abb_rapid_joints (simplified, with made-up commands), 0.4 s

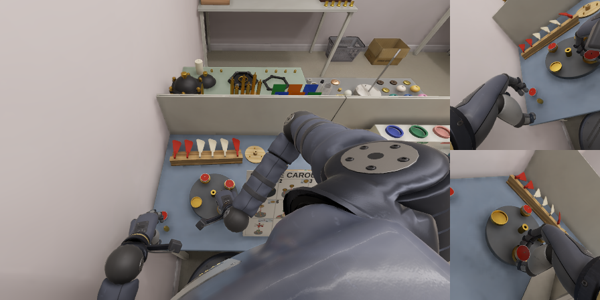R joints 48 37 -123 112 -2 -84 134, 312 -173 818, -1 1 -100, 94 -35 -1, 32, tips 15 21 124, 24 68 125, 7 69 125, -10 43 56, -22 42 51. L joints -12 16 -35 122 -4 -67 15, 346 55 911, 0 0 -100, -91 42 0, 49, tips 15 -15 125, 24 -79 126, 6 -79 125, -10 -41 66, -21 -39 59. Torso joints 874. Base. Head -35 55. Camera 108 -41 1575, 46 -33 -82, -58 -81 0
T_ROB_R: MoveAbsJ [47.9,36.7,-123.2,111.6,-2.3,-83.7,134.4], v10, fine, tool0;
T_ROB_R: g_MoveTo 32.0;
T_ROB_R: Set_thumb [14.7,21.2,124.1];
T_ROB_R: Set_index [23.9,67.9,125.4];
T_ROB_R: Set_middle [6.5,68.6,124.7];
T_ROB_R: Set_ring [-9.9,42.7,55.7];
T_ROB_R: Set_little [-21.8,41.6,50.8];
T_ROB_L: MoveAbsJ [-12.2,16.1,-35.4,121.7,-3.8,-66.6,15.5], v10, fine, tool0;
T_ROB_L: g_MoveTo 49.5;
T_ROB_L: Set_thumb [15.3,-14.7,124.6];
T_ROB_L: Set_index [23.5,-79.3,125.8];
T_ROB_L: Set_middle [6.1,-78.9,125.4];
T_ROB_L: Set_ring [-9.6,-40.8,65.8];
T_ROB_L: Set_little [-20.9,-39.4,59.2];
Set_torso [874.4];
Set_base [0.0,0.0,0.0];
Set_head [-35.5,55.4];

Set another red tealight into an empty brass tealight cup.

T_ROB_R: MoveAbsJ [48.9,37.6,-123.2,113.6,-1.5,-84.3,133.9], v30, fine, tool0;
T_ROB_R: g_MoveTo 42.5;
T_ROB_R: Set_thumb [15.0,16.0,124.2];
T_ROB_R: Set_index [23.9,74.7,125.3];
T_ROB_R: Set_middle [6.5,75.0,124.8];
T_ROB_R: Set_ring [-10.1,42.6,55.8];
T_ROB_R: Set_little [-21.1,40.8,51.6];
T_ROB_L: MoveAbsJ [-5.7,12.4,-34.9,109.0,-3.1,-61.4,16.7], v150, fine, tool0;
T_ROB_L: Set_thumb [15.3,-14.3,124.4];
T_ROB_L: Set_index [23.6,-78.6,125.7];
T_ROB_L: Set_middle [6.1,-78.3,125.3];
T_ROB_L: Set_ring [-9.6,-39.7,65.8];
T_ROB_L: Set_little [-20.7,-39.5,59.3];
Set_head [-35.4,55.4];
